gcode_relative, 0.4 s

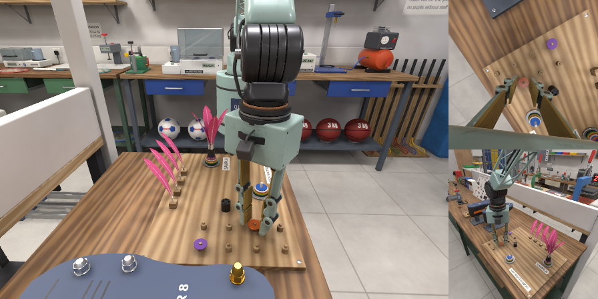R 987 -13 36, 0 0 -100, -60 -80 0, 37. Camera 1383 -77 411, -89 -1 -46, -2 100 0

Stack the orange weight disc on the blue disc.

G91 G1 X0.0 Y0.1 Z0.0 A0.0 B0.0 C0.0 S20.9
